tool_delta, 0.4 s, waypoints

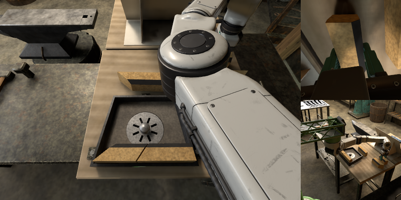R 257 419 416, 0 100 0, -9 0 -100, 48. Base. Head 6 62. Camera 1324, 0 88 47, 100 0 0

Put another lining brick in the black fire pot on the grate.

R500500475501500500490 B500500500 E500500
